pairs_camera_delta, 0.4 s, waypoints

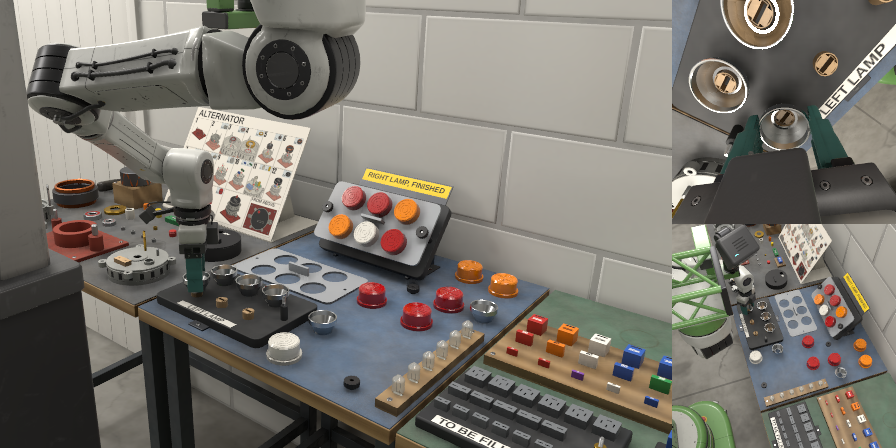R -275 109 1307, -2 94 34, 12 34 -93, 52. Base. Camera 613, 2 -94 -35

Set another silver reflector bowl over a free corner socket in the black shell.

position x=+0 y=+11 z=+4 rotation rx=+0.1 ry=-0.1 rz=+0.0 grip=+10 | base forward=+0 left=+0 turn_left=+0.0
